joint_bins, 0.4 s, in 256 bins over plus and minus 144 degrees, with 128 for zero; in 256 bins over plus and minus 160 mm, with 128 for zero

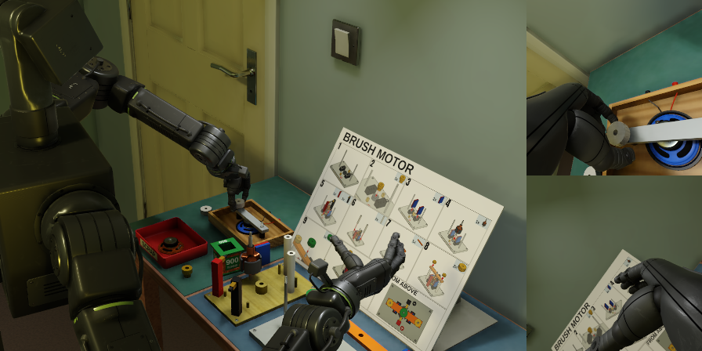R joints -6 52 -3 124 34 -6 114, 505 -220 250, 43 89 16, 90 -43 1, 81, tips 13 -10 103, 18 89 104, 3 90 105, -11 90 102, -24 88 86. L joints 91 60 -113 111 44 -72 102, 521 307 54, -1 -2 -100, -81 -58 2, 22, tips 13 -15 104, 12 -63 105, 5 -37 62, -8 -34 55, -18 -33 50. Torso joints 672. Base. Camera -99 -1059 884, 40 80 -45, 90 -45 0

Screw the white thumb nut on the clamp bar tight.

128 128 128 128 127 128 129 255 128 128 128 128 128 128 128 128 128 128 128 128 128 128 128 143 112 106 118 153 129 155 68 128 128 128 128 128 128 128 128 128 128 128 128 128 129 129 127 128 128 128
